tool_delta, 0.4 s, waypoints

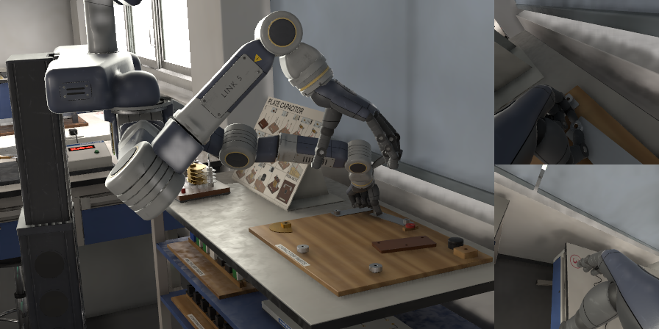R 157 292 1176, 0 100 0, 100 0 -5, 96, tips 15 -12 123, 21 106 124, 4 106 125, -13 107 122, -28 104 102. L 323 640 1957, 30 95 3, 10 0 -100, 4, tips 18 -32 106, 18 -60 108, 6 -44 70, -10 -40 61, -21 -40 56. Base. Camera 651, -1 24 97, 100 5 0

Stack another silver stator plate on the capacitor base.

R500500500499500500500t500500500 L503500492500500500496t500493497i502509496m500500496r500500497l500500498 B500500500
